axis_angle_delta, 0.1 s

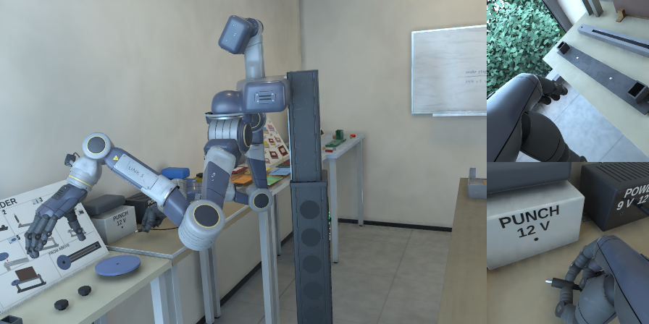R 514 -140 27, 47 27 -84, 49 -87 -1, 1, tips 18 34 106, 18 57 108, 7 44 67, -10 40 60, -21 39 54. L 444 511 242, 7 0 -100, -58 -81 -4, 96, tips 15 12 123, 21 -106 124, 4 -106 125, -13 -107 122, -28 -104 102. Base. Camera -167 1441 610, 17 -96 -20, -98 -16 -7

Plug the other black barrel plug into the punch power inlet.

right position: 0.9 0.0 0.6; rotation: 0.00 0.00 -1.00 14.0; gripper: 0.0; thumb: 0.1 0.3 -0.2; index: 0.1 -0.3 -0.2; middle: 0.0 0.1 -0.1; ring: 0.0 0.1 0.0; little: 0.0 0.1 -0.1
left position: 0.0 0.0 0.0; rotation: 0.94 0.35 -0.02 0.1
base: 0.0 0.0 0.0
